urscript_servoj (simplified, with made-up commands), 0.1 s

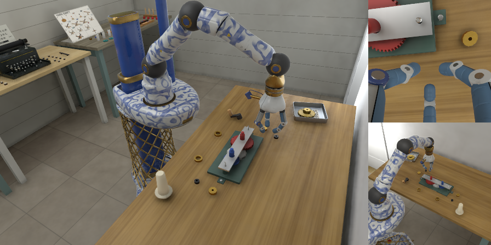R joints -8 41 15 82 -12 59 -49, 568 165 914, -1 -1 -100, 25 97 -1, 32, tips 0 -24 146, 20 12 146, -21 12 146. Torso joints 516. Base. Camera 1027 -524 1504, -68 46 -57, 60 79 -8
servoj([-0.1400, 0.7221, 0.2696, 1.4324, -0.2108, 1.0322, -0.8632])
rq_move(198)
set_thumb([0.000, -0.024, 0.146])
set_index([0.020, 0.012, 0.146])
set_middle([-0.021, 0.012, 0.146])
set_torso([0.516])
set_base([0.000, 0.000, 0.0000])

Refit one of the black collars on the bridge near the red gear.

servoj([-0.1797, 0.8118, 0.3236, 1.3690, -0.2808, 1.0132, -1.0394])
rq_move(214)
set_thumb([0.000, -0.020, 0.144])
set_index([0.014, 0.009, 0.144])
set_middle([-0.015, 0.008, 0.144])
